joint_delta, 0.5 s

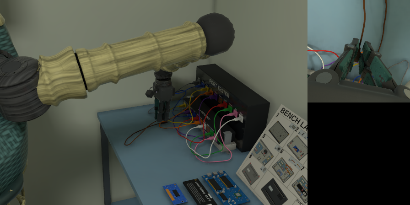R joints 105 40 50 100 98 59 -92, 754 -217 86, -1 1 -100, 56 83 0, 12. Torso joints 777. Base. Camera -470 -927 862, 76 47 -45, 53 -85 2

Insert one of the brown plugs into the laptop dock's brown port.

R509589473469506506411488 B500500500
